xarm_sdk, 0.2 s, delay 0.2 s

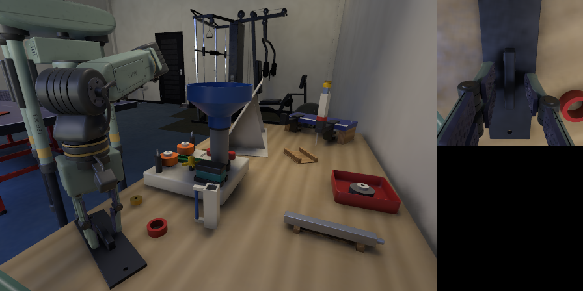R 803 -159 34, 0 0 -100, 4 100 0, 32. Base. Camera 1183 -251 313, -65 68 -34, 73 69 0
arm.set_servo_cartesian([803.0, -158.7, 33.9, -179.7, 0.1, 177.8])
arm.set_gripper_position(225)
base.move(0.0, 0.0, 0.0)

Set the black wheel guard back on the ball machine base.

arm.set_servo_cartesian([803.0, -158.7, 28.0, -179.7, 0.2, 177.8])
arm.set_gripper_position(48)
base.move(0.3, 0.1, 0.0)
